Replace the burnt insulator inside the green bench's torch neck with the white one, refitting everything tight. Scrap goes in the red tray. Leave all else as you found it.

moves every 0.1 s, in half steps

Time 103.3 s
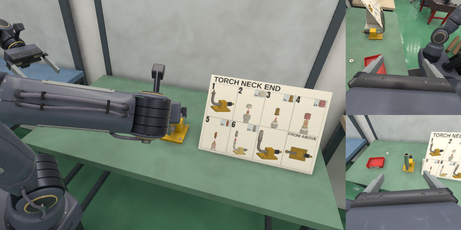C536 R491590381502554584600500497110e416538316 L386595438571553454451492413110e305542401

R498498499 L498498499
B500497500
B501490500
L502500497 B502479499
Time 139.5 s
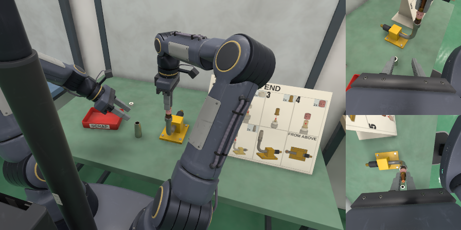C536 R497618424500600500479500402014e534545356 L460630430571569509512500401046e386539373

R503498495500392498500
R503498495500396500500
R503498495500394500500
R503498495500394498500
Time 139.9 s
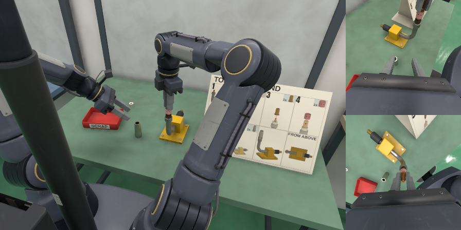C536 R497618424500600500556500417014e539548358 L460630430571569509512500401046e386539373

R503498495500392498500
R504498497500392500500
R504496497500394500500
R504494497500394500500
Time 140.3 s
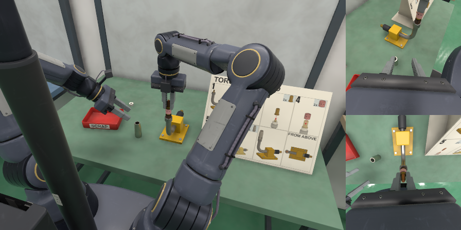C536 R497618424500600500599500485014e543551360 L460630430571569509512500401046e386539373

R502494498500398500500
R502494498500420500500
R502498498500446500500e515514511
R500498498500458500500
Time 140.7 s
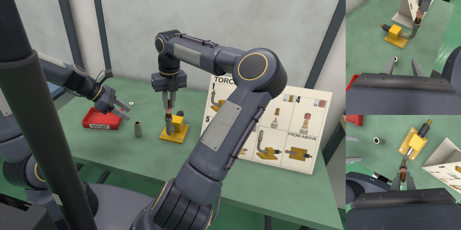C536 R498617424500600500592500538014e546554362 L460630430571569509512500401046e386539373

R500498498502460500500
R499498496500460500500e527534523
R499498496500474500500e533546532
R502498500500490500500
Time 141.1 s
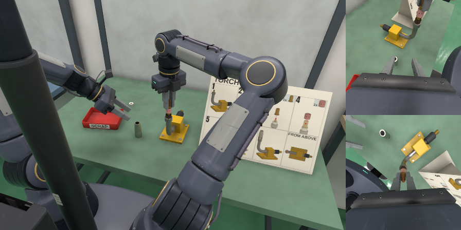C536 R498617424500600500581500559014e551560366 L460630430571570509512500401046e386539373

hold
hold
hold
hold
R500494498
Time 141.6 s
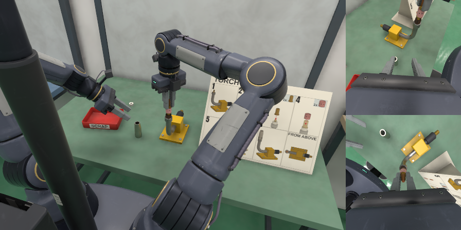C536 R498617424500600500581500559014e551561367 L460630430571570509512500401046e386539373

R500488498
R504478497502502502500
R510468498507506503500
R526460499515512505500e517488462
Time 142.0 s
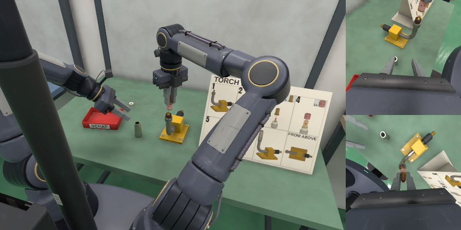C536 R499611424498600504583499556014e551559364 L460630430571569509512500401046e386539373

R541458502520516506500e525484442 L502498498500500500496
R555462501524520507500 L513492493
R562464502526522509500 L528484488
R566468503527522511500e524488414 L553474481
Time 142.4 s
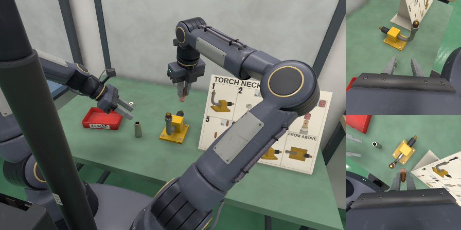C536 R512603425494597523590496543014e557555348 L464628428571570508512500401042e387539373

R568468503529522511500e522496418 L573468477
R570470502528522509500e516498419 L589470476
R568472503526522509500e513500424 L593476477
R570474502526522509500e524514434 L591488484
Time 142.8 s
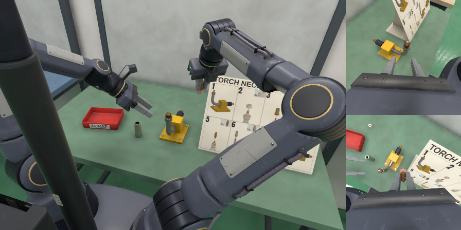C536 R527597426492590544597496526014e561554330 L484622424571570508512500401042e391539375

R570474502528522509500e540534447 L584500489
R570472502526522509500e544544454 L571510496
R561476500524520509500e531534459 L549514500
R545480501518516507500 L529512500
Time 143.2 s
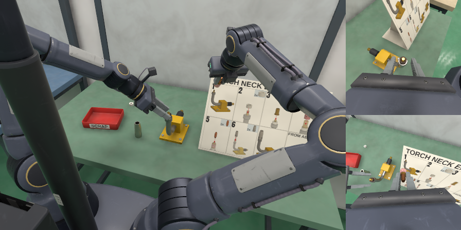C536 R542592427494579561600499510014e569562319 L498625424571570508512500401042e401539383

R528486498511510504500 L514506499
R512492500506504501500 L504502501
hold
hold
hold
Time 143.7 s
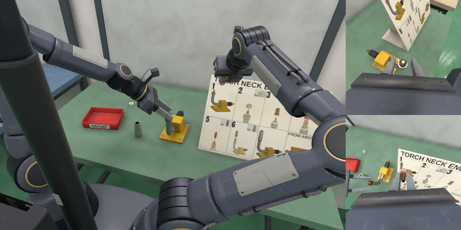C536 R544591427496577564600500507014e570563316 L499625424571570509512500401042e403540385

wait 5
R496498499 L496498499
R494500499
hold
L498500498
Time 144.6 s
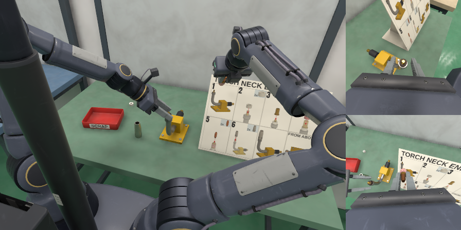C536 R544591427496577564600500507014e570563317 L499625424571570509512500401042e403540384

hold
L498498498500500500490
L498498498
hold
hold
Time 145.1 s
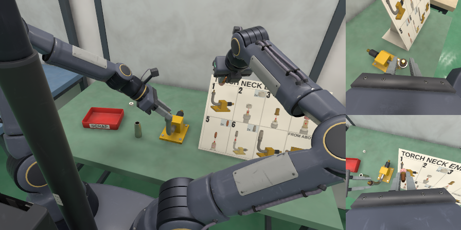C536 R544591427496577564600500507014e570563317 L499625424571570509512500401032e403540384

L498500498500500500483
hold
hold
hold
L498498498500500500492
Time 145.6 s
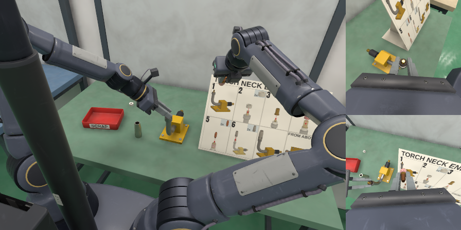C536 R544591427496577564600500507014e570563317 L499625424571570509512500401020e403540385

L498492498
L498484498
L496472499
L490462502
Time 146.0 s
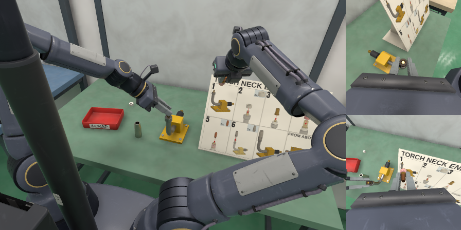C536 R544591427496577564600500507014e570563317 L499621424571570508512500401020e402539382

L474458513500494500500
L452458526500488502500
L434468536498484502500
L418478547498482502500
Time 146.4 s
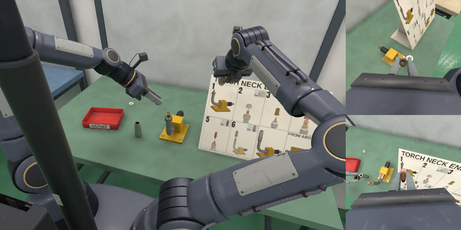C536 R544591427496577564600500507014e570563317 L487614431569571515521499402020e395538375

L410492551499480504500
L408500551499480504500
L406508551499480504500
L404514552499478504500
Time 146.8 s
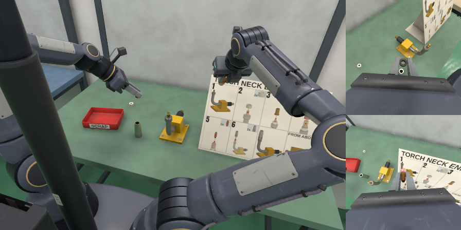C536 R544591427496577564600500507014e570563317 L467614442564573524536499407020e389538370

L408518551498478502500
L408524551498478502500
L410532551499480504500
L416538547499480504500
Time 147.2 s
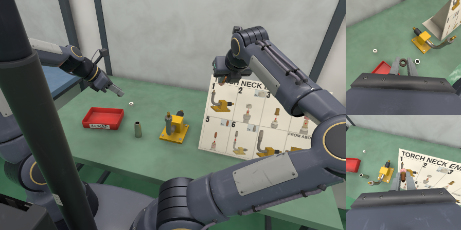C536 R544591427496577564600500507014e570563317 L447621453558574533550499414020e387538370

L419548545499478504500
L424556540499480504500
L428568537499478504500
L439576533498478502500
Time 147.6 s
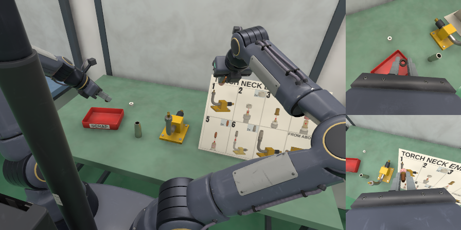C536 R544591427496577564600500507014e570563317 L431634462550576541564499423020e389540377

L454582526498480502500
L467586517499482504500
L477584509501486504500
L487574505500490502500
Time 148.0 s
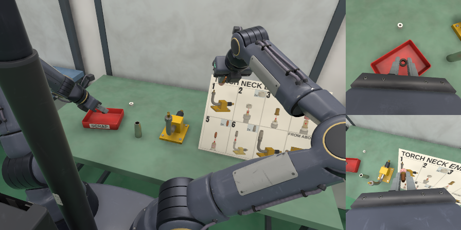C536 R544591427496577564600500507014e570563317 L425653466543578546573500431020e388545391

L492558502
L498542498
L500524498
L500512498
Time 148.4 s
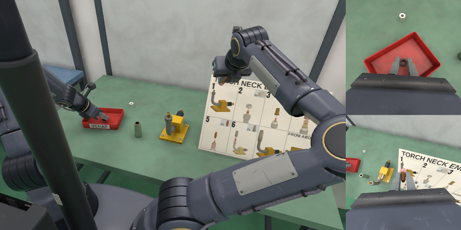C536 R544591427496577564600500507014e570563317 L424662466543578546573500432020e384550398

hold
hold
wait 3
L502498498
hold
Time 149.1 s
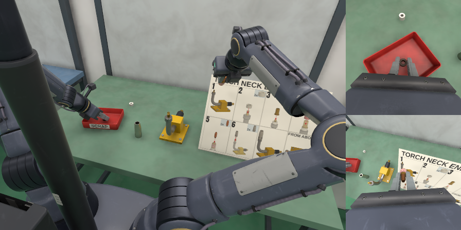C536 R544591427496577564600500507014e570563317 L424662466543578546573500432020e384551398

hold
hold
L500500498500500500516
hold
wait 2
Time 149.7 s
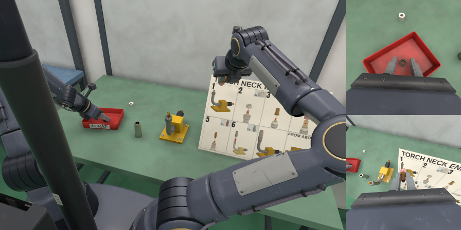C536 R544591427496577564600500507014e570563317 L425662466543578546573500432036e384551398

hold
hold
L498492498
L498484498
L500468500
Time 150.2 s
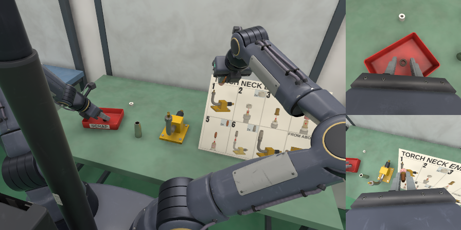C536 R544591427496577564600500507014e570563317 L424660466543578546573500432036e385550397

L502448502
L508436509500500500508
L518430521
L530438537498500502500
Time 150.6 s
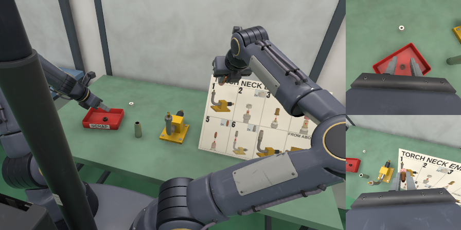C536 R544591427496577564600500507014e570563317 L427647469543578546573500432036e391544390

L540450555
L550470565498500502500
L555490571
L555510571498500500500
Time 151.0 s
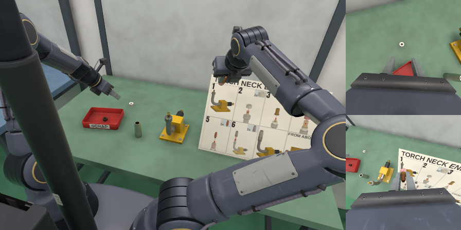C536 R544591427496577564600500507014e570563317 L437640483541579545573500432044e402545396

L550528567498500500500
L544544556498500502500
L535556544
L522554530
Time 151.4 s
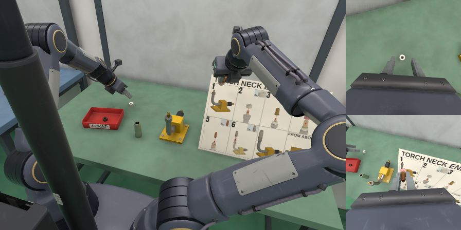C536 R544591427496577564600500507014e570563317 L447650496540581543573500432044e413554409

L511542516
L503522505500500500500
L502508500
hold
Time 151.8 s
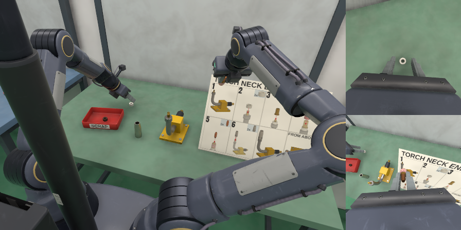C536 R544591427496577564600500507014e570563316 L449656498540581543573500431044e414558414

hold
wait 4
L500506502
L503514505
L505524507
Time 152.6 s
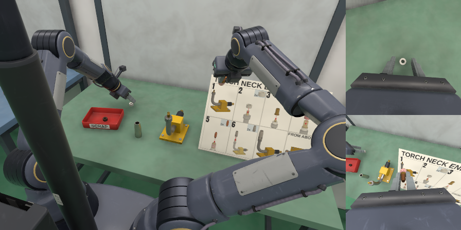C536 R544591427496577564600500507014e570563316 L449658499540581543573500432044e414560415

L505528505
L502526502
L500514500
L500506498
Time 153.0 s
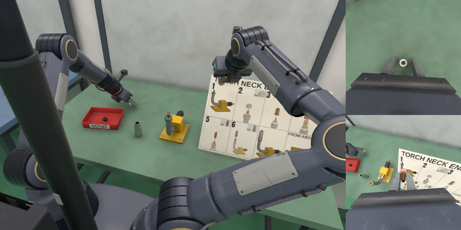C536 R544591427496577564600500507014e570563316 L450663500540581543573500432044e414563418

hold
hold
L500498498500500500471
hold
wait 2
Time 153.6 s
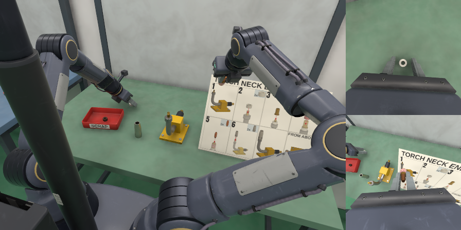C536 R544591427496577564600500507014e570563316 L450663500540581543573500432044e415563418

hold
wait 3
L498498498500500500493
hold
hold
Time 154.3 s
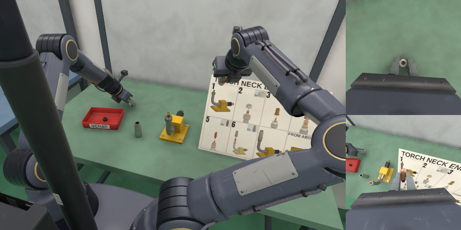C536 R544591427496577564600500507014e570563316 L450663500540581543573500432020e415563418

L500490498
L502476498
L502454491502504498500
L507432486502510498500
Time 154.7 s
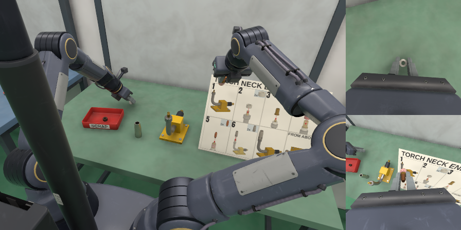C536 R544591427496577564600500507014e570563316 L451658499541581543572500431020e414560415

L513420475502514498500
L520412465501516496500
L528412456501518496500
L534418446501520496500
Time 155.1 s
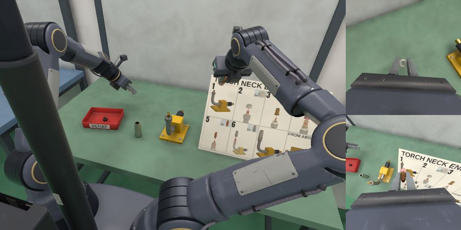C536 R544591427496577564600500507014e570563316 L455640492548579538563499423020e412551405

L539426439501520496500
L542430433503518495500
L543440428503518495500
L546446425501518496500
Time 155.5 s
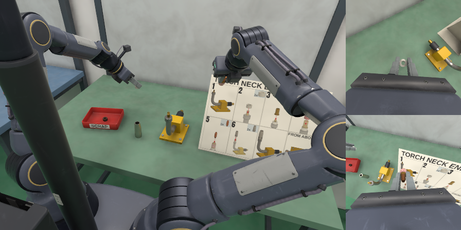C536 R544591427496577564600500507014e570563317 L465625478556576533552499414020e409543393

L548450423501518496500
L549454421501518496500
L549460419501518496500
L551464416501520496500
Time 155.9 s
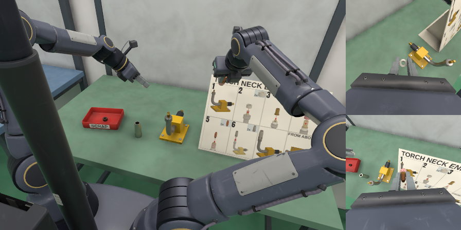C536 R544591427496577564600500507014e570563317 L476615461562574526540499408020e405539383

L552468414501520496500
L554474412501518496500
L553482410501518496500
L552490412501518496500
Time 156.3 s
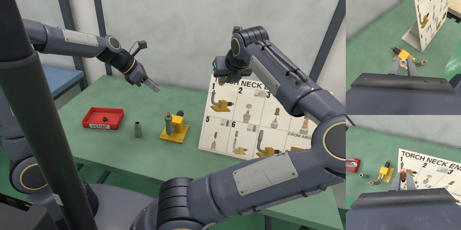C536 R544591427496577564600500507014e570563317 L488609442567572517526499403020e402537376

L549506419503518495500
L544522424503518495500
L533532442501514496500
L521536461499510496500
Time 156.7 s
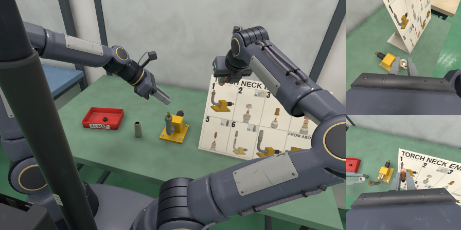C536 R544591427496577564600500507014e570563317 L498613427571570510514500401020e403537376

L510530480500506498500
L502518491
L497508496
hold
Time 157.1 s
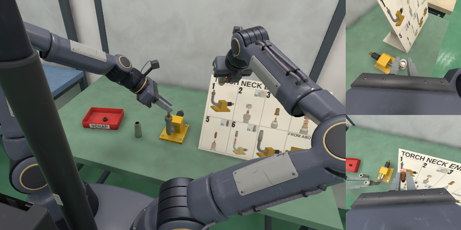C536 R544591427496577564600500507014e570563317 L500618424571569508512500401020e404537378

hold
hold
hold
L498498498501500504500
L498500498500500508500
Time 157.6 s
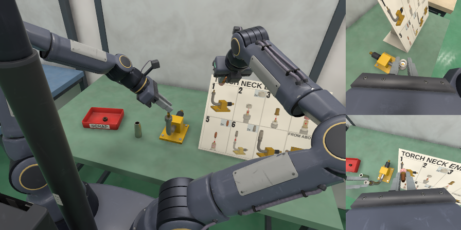C536 R544591427496577564600500507014e570563317 L499618424570571508512500401020e404537378

L498502498499500515500
L498504498498500519500
L498506498498500519500
L498508498499500515500
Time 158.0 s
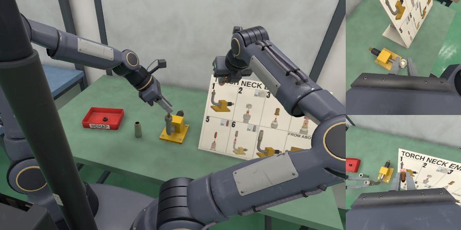C536 R544591427496577564600500507014e570563317 L499620424560579507512500401020e409536376

L498512498
L498516498500500502500
L498520498
L498520498
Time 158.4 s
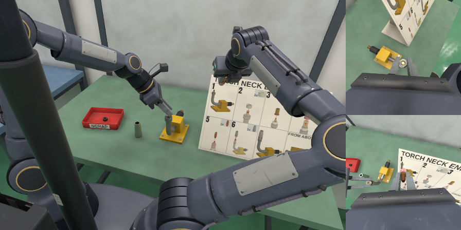C536 R544591427496577564600500507014e570563317 L499624424559581507512500401020e412537377

L498516498
L498508498
L498504498
L498500498
